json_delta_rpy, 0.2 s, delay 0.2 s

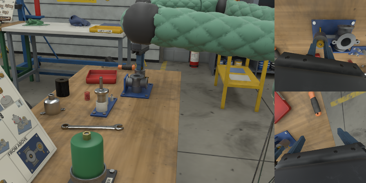R 822 -379 161, 0 0 -100, 0 -100 0, 110. L 755 -125 102, 0 0 -100, 9 100 0, 24. Camera 399 1098 467, 27 -89 -36, -95 -30 2

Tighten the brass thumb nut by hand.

{"left": {"rotation": {"roll": 0.0, "pitch": 0.1, "yaw": 0.1}, "grip": 0.35}}
